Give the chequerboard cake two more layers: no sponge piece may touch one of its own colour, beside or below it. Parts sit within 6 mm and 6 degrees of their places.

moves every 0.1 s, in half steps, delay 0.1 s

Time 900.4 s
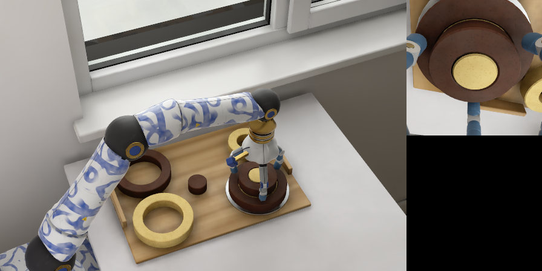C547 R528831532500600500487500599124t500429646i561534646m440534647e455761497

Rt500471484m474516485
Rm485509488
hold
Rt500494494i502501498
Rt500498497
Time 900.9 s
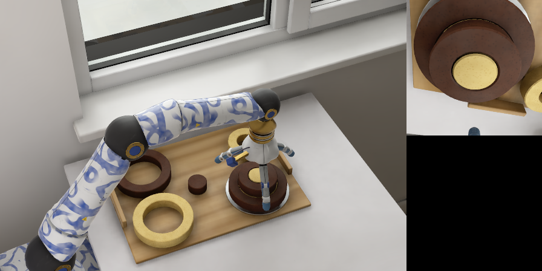C547 R528831532500600500487500599142t500392629i595555629m406554630e455761497

R500498500t500502501i498499501m503498502
R500484500t500508507i492496506m508495506
R496470498t500512509i489494508m511494508
R475466488t500511509i489494508m511494508
R450468477t500512509i491495507m509495507
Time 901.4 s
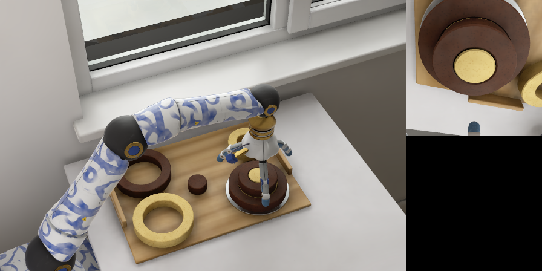C547 R527827531500600500487500599142t500401635i587550635m415549636e455760496

R425480467t500509507i494496505m505497504
R412494461t500504503i495497504m504498503
R406504460t500501500i496498502m503498502
R406508460t500504501i492495504m508495504
R408514459t500501500i498499501m501499501
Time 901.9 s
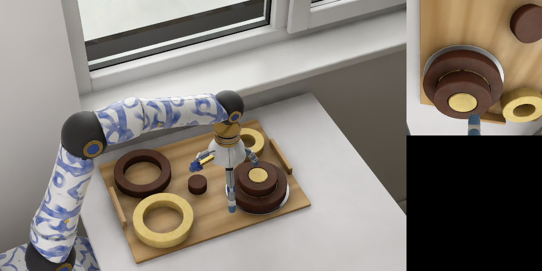C547 R506824521501600501487500599142t500410642i578545642m423545642e436747486

R408518459t500503501i495497503m504498502
R408520459498498501500t500504502i494497503m505497502
R409522461t500499500i501501500m500501500
R416522464i504503498m496503498
R424520468
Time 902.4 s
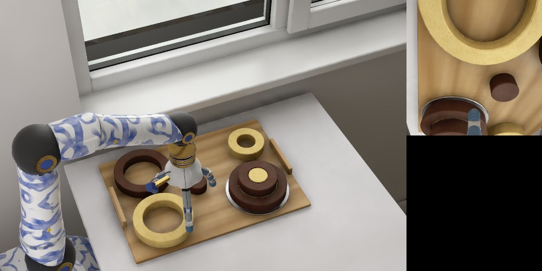C547 R481830510501600501487500599142t500413643i573542645m427542645e416740470

R443516474
R463510482
R481504491
hold
hold
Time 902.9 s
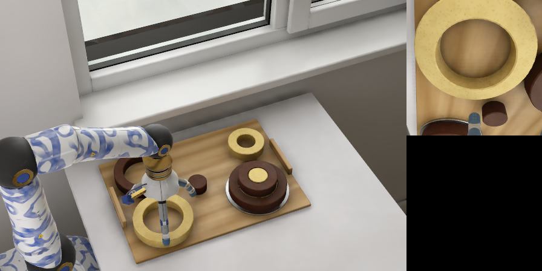C547 R469833505500600500487500599142t500411642i576545643m424545643e406740462

hold
hold
R500512500
R502524499
R502528499
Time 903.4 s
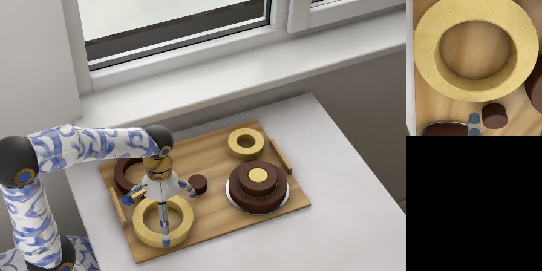C547 R469835505500600500487500599142t500411642i576545643m424545643e407740462

R499526498
R500516500
hold
hold
hold
Rt500506504i496497503m504497503
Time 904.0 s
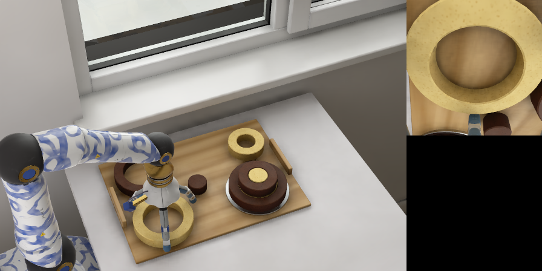C547 R470839505500600500487500599142t500411642i576545643m424545643e409740464

Rt500511504i491494504m509494504
Rt500504502i496497502m504497502
Rt500499500i501500500m500500501
Rt500498500i503502499m500500501
Rt500502501
Rt500505501m499501500
Rt500503501i495497502m505497502
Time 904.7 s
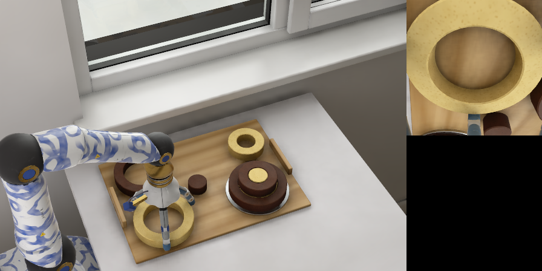C547 R470839505500600500487500599142t500417646i574543645m428541646e409740464

Rt500506502i490494504m510494503
Rt500506502i490494504m511494504
Rt500506502m508496503
Ri493497503
R500490500
R500476500m507496503
R510458503i494496503
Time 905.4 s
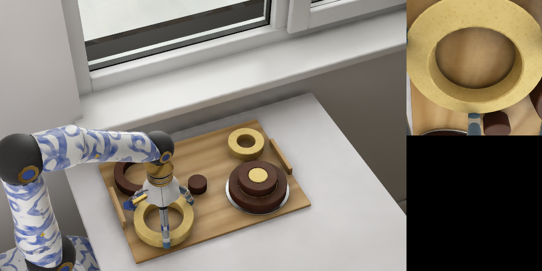C547 R470838505500600500487500599142t500421647i571541646m431540647e409740464

R524440510
R547444521
R575462533
R592476541
R595480541
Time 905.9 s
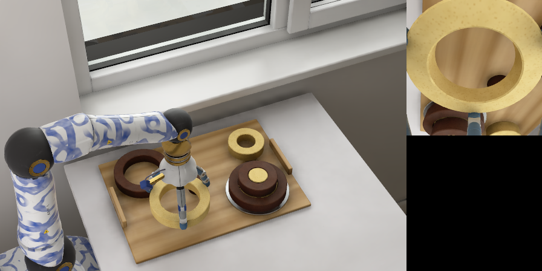C547 R482825510500600500487500599142t500421647i571540647m431540648e413740468

R596482540
R597486542m506495502
R599490543
R597494542e577540561
R596498540
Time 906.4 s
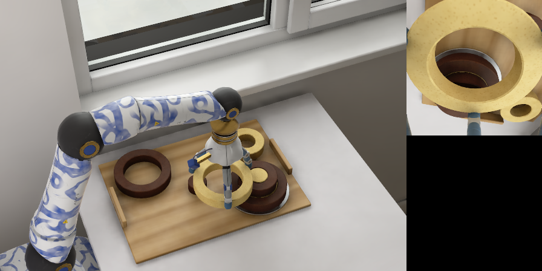C547 R509821522499600499487500599142t500421647i571540647m431539648e435746484

R591502539
R576504532i495496502m505495502
R553504524
R530502511
R512500504502502499500
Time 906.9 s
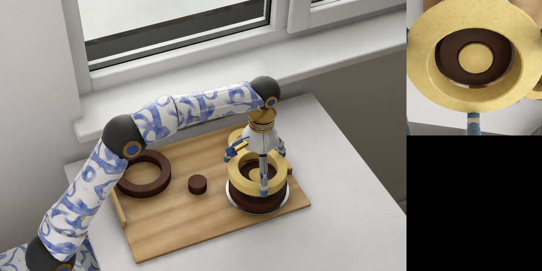C547 R528821531500600499486501599142t500421647i570540647m431538647e455760497

hold
Rt500506502i496496502m506496502
hold
R498502501t500504502i498497501m504497502
R494506502t500504501m503498501
R494512502t500503501i498498501
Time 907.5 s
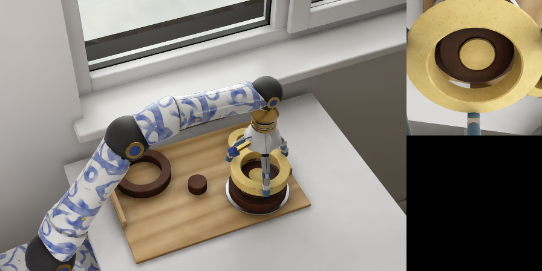C547 R529822531500600500487500599142t500421648i571540647m431538647e455761497

R497518502m502498501
R498522501i498499501
R497526500
R500524500
R500522500
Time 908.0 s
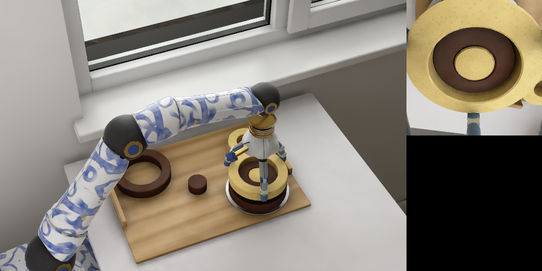C547 R528828532500600500487500599142t500421648i572540646m430539647e454760497

R500516500
hold
R500502500
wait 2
R500500500t500501501i499499501m501499501
Rt500499500i500500501m501500500
R500498500i501500500m499500500
R500494500t500499499i501501498m499501499
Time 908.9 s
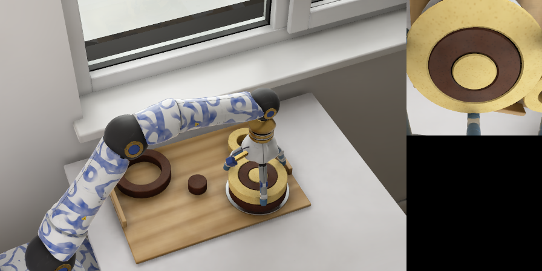C547 R528831532500600500487500599142t500420647i573541646m429539647e455760497

R500480500t500498499i502501498m498501499
R500466500t500497498m497502498
R500460500t500493496i504503497m495504496
R500462500
R500478500m497503498
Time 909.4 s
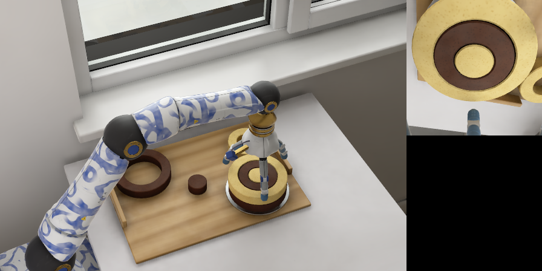C547 R528824532500600500487500599142t500416645i575542644m426541645e454760497

hold
Ri500501500
hold
R499498498t500505503i498500501m503498501
R494498499t500511504i494497504m507496504
R487500499t500512503i490494504m510494503
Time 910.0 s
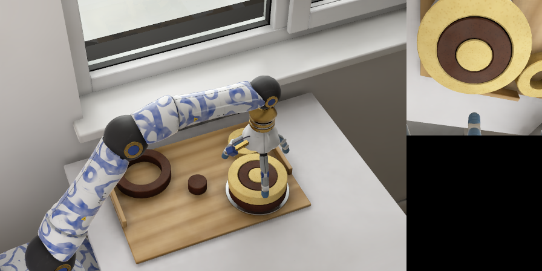C547 R528821532500600500487500599142t500414644i577544643m425543643e454760496

R477498502i490494503
R468498503t500503500i492495501m509495501
R460498501i491495500m510494500
R450498501t500501500i490494500m511494500
R443498503t500506500i490494500m511494500
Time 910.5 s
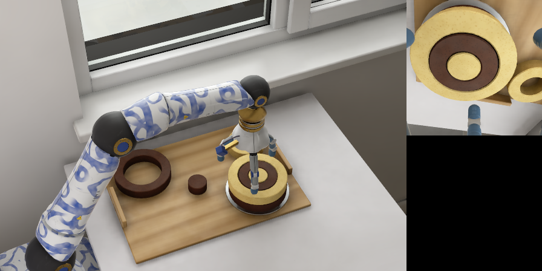C547 R521821532500600500487500599131t500424646i563537647m438536647e448755495

R441498502t500510500i489494500m511494500
R441500502t500511500i489494500m511494500
R441502502t500509500i489494500m511494500
R442508501t500508500i489494500m511494500
R445518502t500508500i490494500m511494500
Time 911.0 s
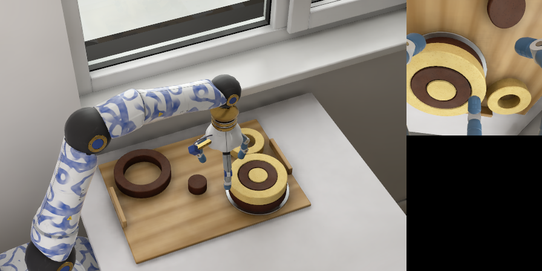C547 R505821532501600500487500599097t500437647i547527647m455526646e436748489

R451526503t500509500i490494500m509495500
R460530501t500510500i496497500m504497500
R468530500t500510500i496497500m503498500
R478526500t500511500i497498500
R487520502t500501500i498499500
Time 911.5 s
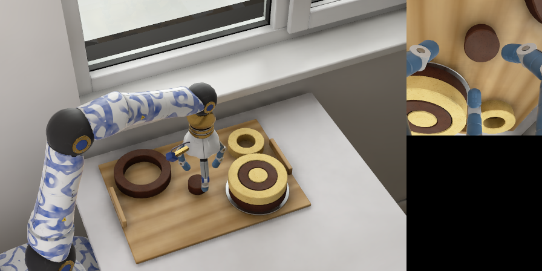C547 R492828533500600500487500599071t500451647i536520647m465520646e429744486

R493512500t500503500i493496499m506496499
R496506498t500502500i499500500m500499500
Rt500505500m499500500
Rt500505500
Rt500502499i497498499m503499499
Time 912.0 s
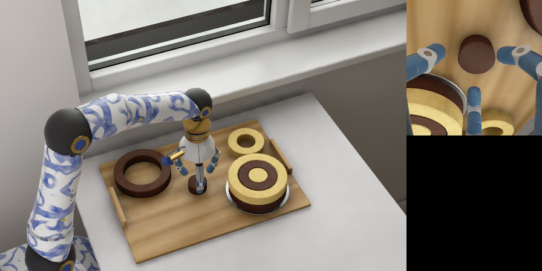C547 R490832533500600500487500599061t500458647i532518646m468518646e428744485

R500502500t500502500i501500500m499501500
R501514502
R501528502m498501501
R500534500
R499530498
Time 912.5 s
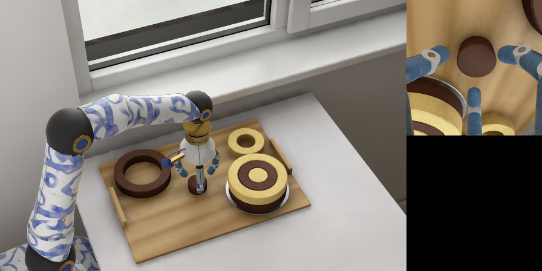C547 R490835533500600500487500599061t500461647i533519646m467519646e429745486

R500518500
hold
hold
hold
Rt500506500i495498500m505497500
Rt500511500i491495500m510495500
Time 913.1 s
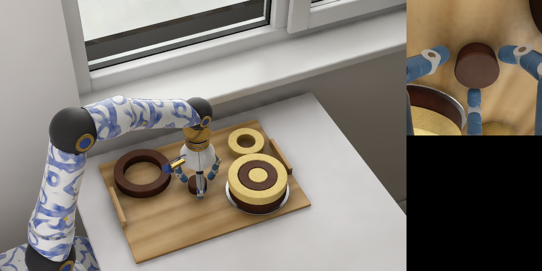C547 R490839533500600500487500599061t500462647i533519646m467519647e430745487

Rt500503499i496498499m504498499
Rt500501500i499499500m501499500
Rt500502500i498499500m502499500
Rt500507499i494496499m507496498
Rt500508498i491495497m509495497
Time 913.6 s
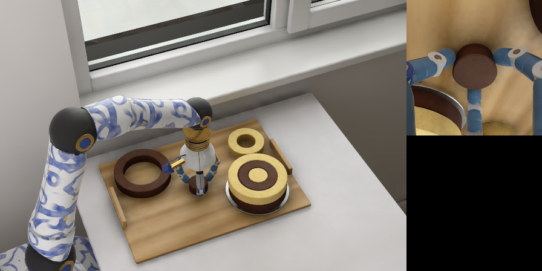C547 R490839533500600500487500599047t500469647i528516647m473516647e430745487

hold
R499490498
R499476498i493496498
R507456500
R520434501
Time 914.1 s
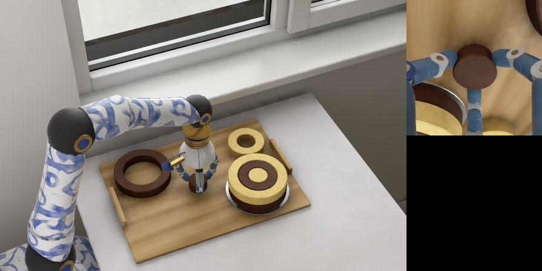C547 R491834533500600500487500599044t500471646i526515646m474515646e429745486

R542428497
R570438495
R590454496
R600470496
R601486495
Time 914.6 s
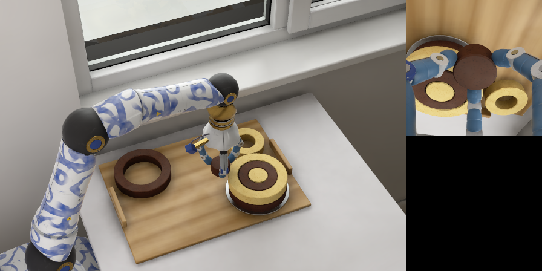C547 R507819532500600500487500599044t500471646i526515646m474515646e436748489

R597500496e573550534
R581506497
R558506499
R534504496
R513502498
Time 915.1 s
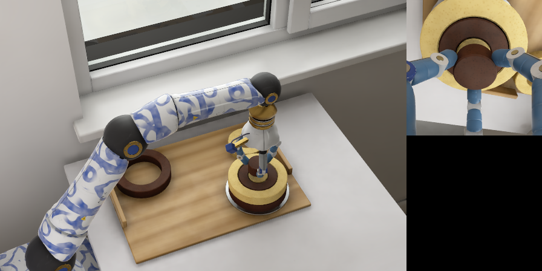C547 R529819531499600500487500599044t500471646i526515646m474515646e455761497

hold
hold
hold
R497508500
R493518500
R494520499
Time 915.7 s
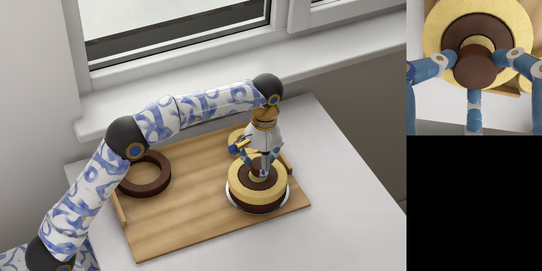C547 R529820531500600500487500599044t500471646i526515646m474515646e455761497

R497518500
hold
R500502500
R500500500
hold
Rt500504499i495497499m505497499
Rt500501500i498499500m502499500
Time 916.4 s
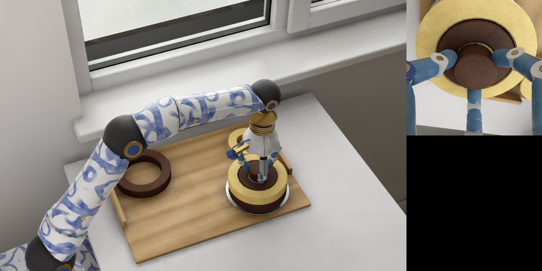C547 R528824531500600500487500599044t500471646i526515646m474515646e454760497

R500498500t500499500i501500500m499500500
R500496500t500499500i501501500m499501500
R500494500t500498500i502501500m498501500
R500484500t500498500m498501500
R500470503500498500500t500494500i505503500m495503500
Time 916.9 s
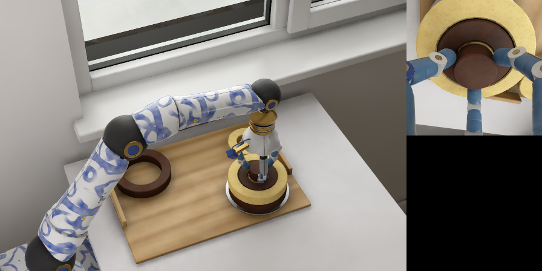C547 R528823531500600500487500599048t500469647i528516647m472516647e454760497

R498458518500492500500t500489500i509505500m491505500
R494452541500484497500t500485500i513508500m487508500
R491462567500482497500t500483500i516509500m484509500
R489474586500480497500t500482500i517510500m483510500
R490490595500478497500t500484500i514508500m486508500
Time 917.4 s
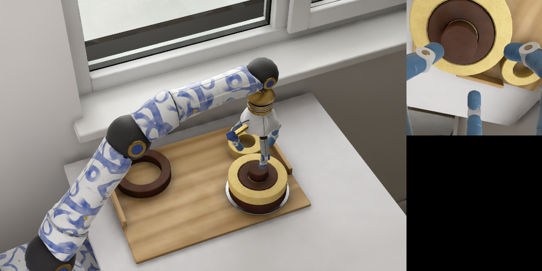C547 R527812540501600500478500597079t500452647i541524647m459524647e456763500

R489504596500476497500t500490500
R489532586500476497500
R492556572502474499500
R492570552502476499500
R496572532500482497500
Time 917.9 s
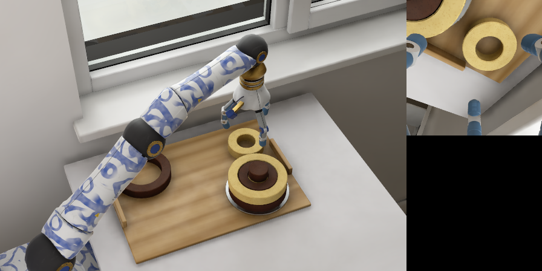C547 R523818564503600500456501590110t500437647i554531647m446531647e462778513

R497556517502488496500
R500536510503492498500
R500516503502496499500
hold
R500500500
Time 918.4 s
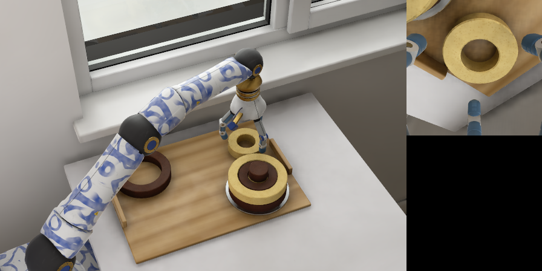C547 R523831569505600502446501584110t500437647i555532647m445532647e459776514

R500500500
R498502501
R496514501
R496530501
R497536502
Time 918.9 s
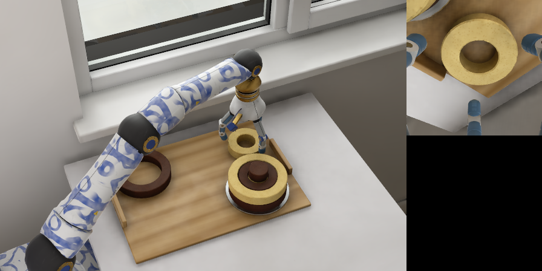C547 R523832569505600502446501584110t500436647i555532647m445532647e459776514

R498534501
R500520500
hold
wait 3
Rt500506500i496498500m504498500
Ri491495500m509495500
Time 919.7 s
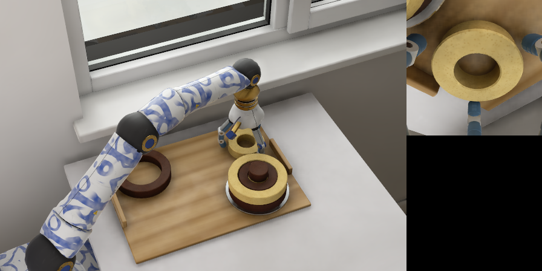C547 R522839569505600502446501584110t500436647i555532647m445532647e458775514

hold
Ri496498500m504498500
Ri502501500m499501500
Rt500501500
Rt500503500
Rt500505500
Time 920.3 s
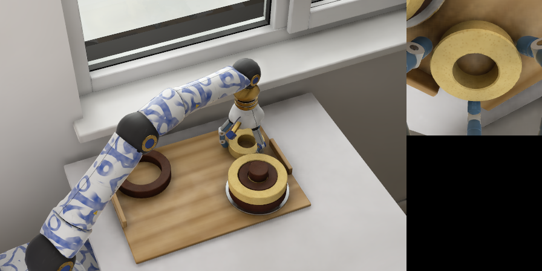C547 R522839569505600502446501584099t500443647i550529647m450529647e458775514

Rt500501500i499500500m501499500
Rt500503500i494497500m506496500
Rt500504500i491495500m509495500
Rt500505500
R500490500t500505500i492496500m508496500
R500474500
R501450494
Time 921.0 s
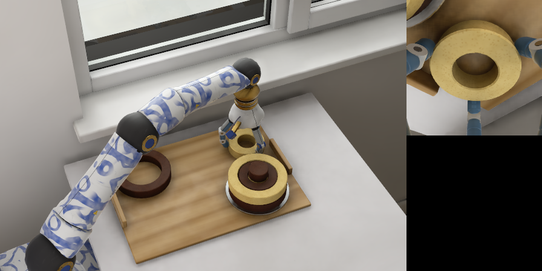C547 R522838569505600502446501584093t500446647i548527647m452527647e458775514

R502424486
R506414467
R509422440
R512436416
R514456402e481450452
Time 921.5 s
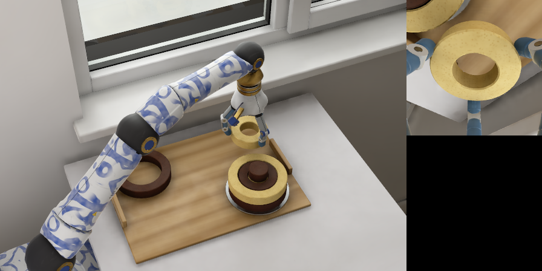C547 R524820562505600502446501584093t500446647i548527647m453527647e458771509

R515476399
R514492402
R514500415
R509504440
R503502466
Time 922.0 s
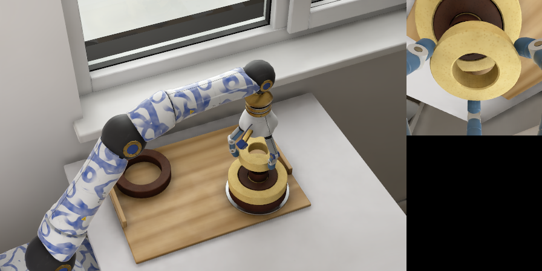C547 R528814534505600502447501584093t500446647i548527647m453527647e453758495

R502500486
hold
hold
hold
R496504501t500504500i495497500m505496500
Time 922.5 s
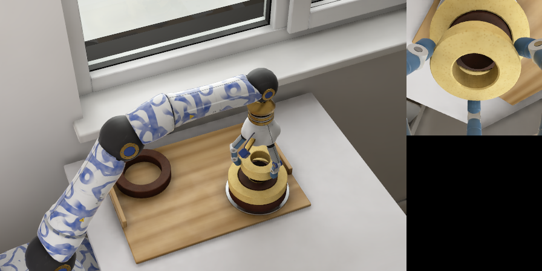C547 R529814531505600502447501585093t500446647i548527647m453527647e453758494

R496510501t500503500i496497500
R496516501m504497500
R498522501t500503500i497498500
R500524500m503498500
R500524500t500502500
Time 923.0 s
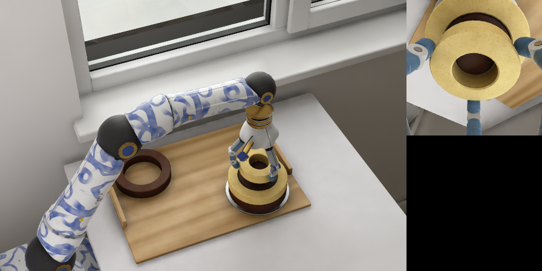C547 R528818531505600502447501585093t500446647i548527647m453527647e452757494

R499524498i497498500
R500520500
R500512500
hold
Ri497499500
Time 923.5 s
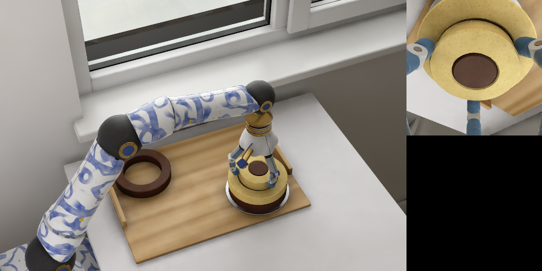C547 R528824531505600502447501584094t500446647i548527647m452527647e452757494

Rm503498500
Rt500502500i498499500m502499500
Rt500501500i499499500m501500500
R500498500t500499500i501500500m499500500
Rt500498500i501501500m499501500
R500494500t500498500i502501500m498501500
R500482500t500497500i502501500m498501500
R497470500t500494500i505503500m495503500
R475466503498502501500t500489500i509506500m491506500
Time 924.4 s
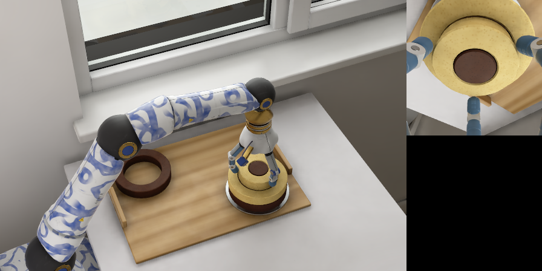C547 R528820531505600502447501585102t500441647i552529647m449528647e452757494

R450470508498504504500t500484500i513508500m487508500
R424490514498506504500t500483500i515509500m485509500
R409514517500506503500t500484498i515509497m485509497
R401522515499506506500t500486495i513508495m486508495
R401522515499506506500t500492497
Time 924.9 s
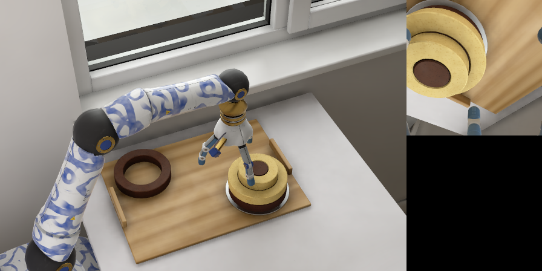C547 R510819534503600501451501587142t500419646i571540646m430540646e441750491

R402524517499506506500t500494497
R402524517
R404524516
R403524514
R401524515
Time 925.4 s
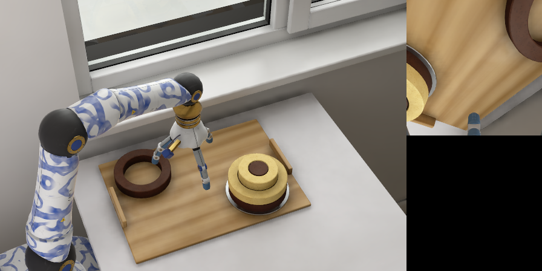C547 R482826538501600500454500589142t500410642i577544642m423544643e426744484

R404524516
R408522515
R417520514
R438516509
R459510507
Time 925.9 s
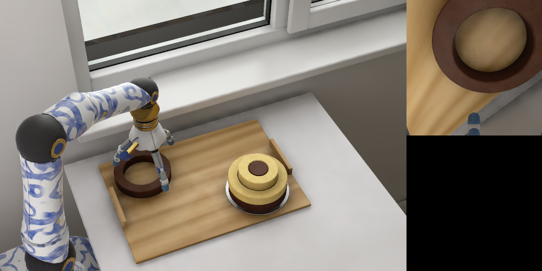C547 R458832542501600500454500589142t500410642i577544642m423544643e416741478

R481504504
hold
R500500500
hold
R500502500
R502512499
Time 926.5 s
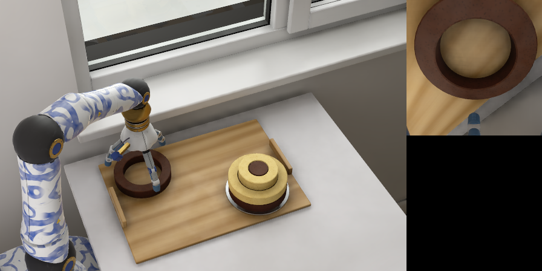C547 R454833543500600500454500589142t500410642i577544642m423544643e415741477

R500522497
R500528497
R500526500
R500516500
hold
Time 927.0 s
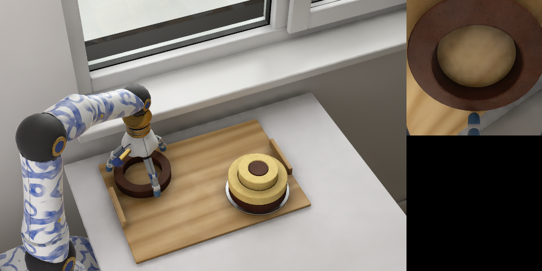C547 R454839543500600500454500589142t500410642i577544642m423544643e416741479

hold
Rt500506503i499500501m501500501
Rt500508504i494497504m506497504
Rt500506504i491495504m510495504
Rt500502502i496497503m505498503
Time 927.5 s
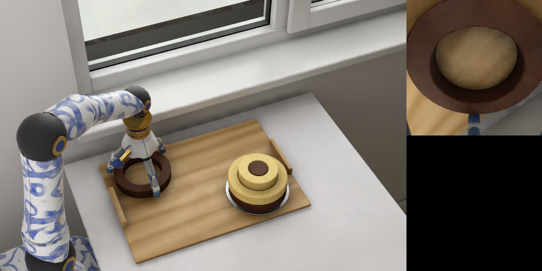C547 R454839543500600500454500589142t500417646i573542645m428542645e416741479

Ri501501499m503498501
Rt500502500
Rt500504500i501501499m502499501
Rt500501500i499499501m503498502
Rt500503501i494496503m508496503
Rt500505502i491495504m511494504
R500498500
